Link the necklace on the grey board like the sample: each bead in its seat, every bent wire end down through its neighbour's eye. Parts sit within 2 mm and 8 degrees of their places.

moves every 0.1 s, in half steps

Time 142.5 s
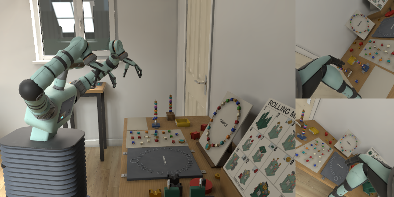C514 R451555554500600500599500487081t513490603i518589604m503590605e384551511 L478561653500600500401500512081t513510603i518411604m503410605e437548722

R498496502 L498496502
R496492501 L496492501
R493480503e498484502 L494480501e490478500
R491464502500500498500e493468503 L491466502500500498500e479456502
R491452502e491456502 L489452504e477446501
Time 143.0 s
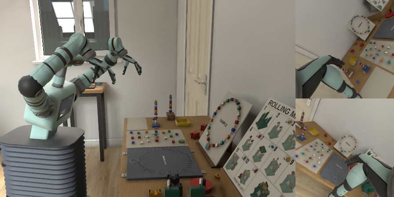C514 R450550554500600500599500487081t513490603i518589604m503590605e383547511 L477556653501600500401501513081t513510603i518411604m503410605e434543722

R491448502498500498500e495450505 L491446502498500498500e480444498
R496442501e496446509 L498442502e481442494
R500450500e496450507 L502452502e485450495
R502460500e493454505 L502460500e487454495
R502460502e493454505 L500460500e489456496
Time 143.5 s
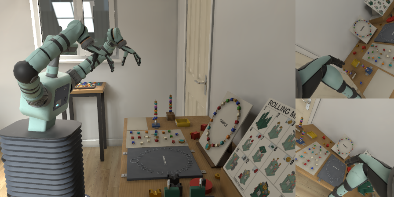C514 R449536554501600500599499487081t513490603i518589604m503590605e380533513 L476542653501600500401501512081t513510603i518411604m503410605e428527721

R498458502e493454505 L498458502e489456496
R498456502e493454505 L498458502e489456496
R498458502e495454505 L498458502e491458494
R500458502e495454505 L500458502e491458494
R502458502e496454507 L500458502500500500500e489456494
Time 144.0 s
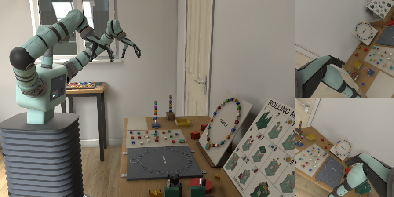C514 R450525554501600500599499487081t513490603i518589604m503590605e378520514 L476530653501600500401501512081t513510603i518411604m503410605e425514720

R502462502e497458505 L500462502e491460494
R500462500500500500500e497460505 L500462500e493462492
R500462500e497460505 L500464500500500500500e495464493
R500466500e499462506 L500466502e495464495
R502472502500500500500e499464504 L502474502e496468497
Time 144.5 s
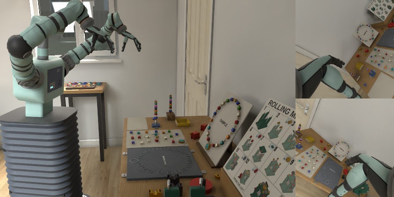C514 R450516554501600500599499487081t513490603i518589604m503590605e376508516 L477521653501600500401501513081t513510603i518411604m503410605e422503719

R502484502e500474502 L502486502500500502500e500478498
R500494500500500502500
R500498500 L500498500
hold
L498494502
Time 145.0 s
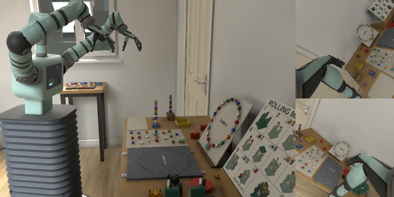C514 R451515554499600500599501487081t513490603i518589604m503590605e376505516 L478521652500600500401500513081t513510603i518411604m503410605e422500719

hold
B501499501
B507493504
B516485510
B525477516
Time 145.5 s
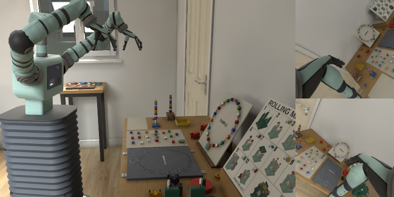C514 R455514553500600499599500490081t513490603i518589604m503590605e381505513 L480520652500600499401501510081t513510603i518411604m503410605e424500717

R511506486502500500500 B532470520
R509504488 B539464524
B543460527
B545458529
B545458529
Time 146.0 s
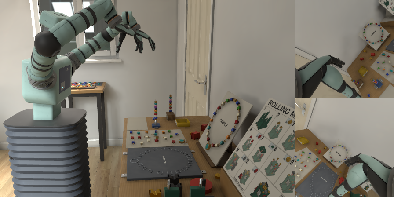C514 R485515540500600500600500499081t513490603i518589604m503590605e412505495 L500521640500600500400500500081t513510603i518411604m503410605e435500702

B544460527
B540463525
B534469521
B527475517
B519483512
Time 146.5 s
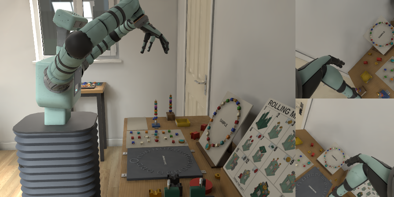C514 R510516532499600500600501508081t513490603i518589604m503590605e442505481 L517521634500600500400500492081t513510603i518411604m503410605e447500690

B509491506
hold
hold
hold
hold
